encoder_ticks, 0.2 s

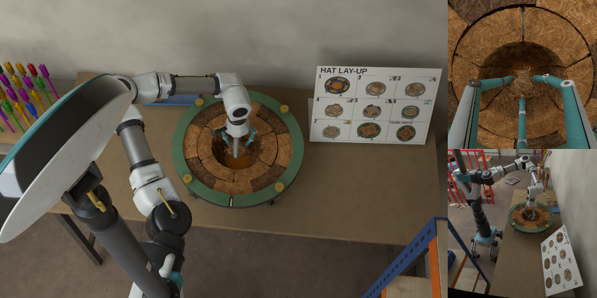R joints 114 47 91 108 -98 -71 -71, -48 -632 95, 0 0 -100, 13 -99 0, 43, tips 0 -27 200, 25 14 200, -25 14 199. Torso joints 311. Base. Camera -245 236 1748, 13 -46 -88, -97 -23 -2
3344,2579,3083,3276,931,1240,1242,43,0,-27,200,25,14,200,-25,14,199,311,0,0,2048

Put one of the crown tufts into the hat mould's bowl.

3329,2603,3148,3266,959,1292,1234,41,0,-27,200,23,13,199,-24,13,199,311,0,0,2048
